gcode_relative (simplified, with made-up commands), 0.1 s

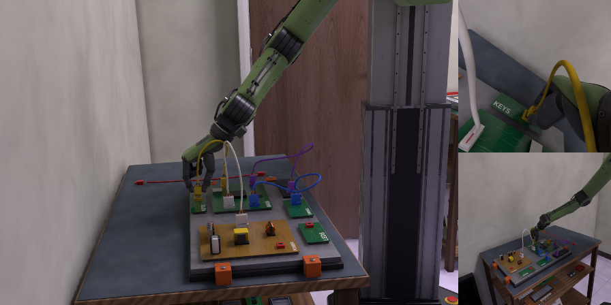R 365 -610 846, 2 -5 -100, 18 -98 6, 5, tips 15 34 124, 15 62 125, 7 45 62, -10 43 56. Base. Camera 1546 -378 1271, -96 -12 -27, -11 99 -5

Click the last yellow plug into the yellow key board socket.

G91 G1 X0.6 Y-0.2 Z-0.7 A0.0 B0.0 C0.0 S0.0
M100 (thumb) 0.6 1.0 -1.0
M100 (index) 1.0 -0.4 -1.0
